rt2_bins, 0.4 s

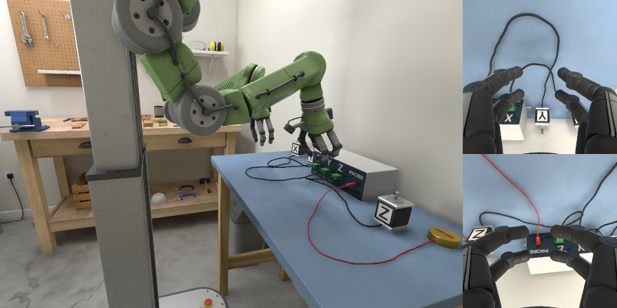R 434 -124 150, 34 7 -94, 0 100 8, 25, tips 19 -20 131, 18 21 131, -18 21 131, -18 -21 130. L 383 169 136, 20 -2 -98, 3 100 -1, 46, tips 19 31 146, 18 -31 146, -18 -31 147, -18 31 147. Base. Camera -14 -683 350, 28 92 -29, 96 -29 2

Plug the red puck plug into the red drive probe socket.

0 121 128 129 130 121 128 203 128 128 128 128 128 128 128 128 128 128 128 128 128 128 128 128 128 128 162 128 128 128 128 128 128 128 128 128 128 128 128 128 128 128
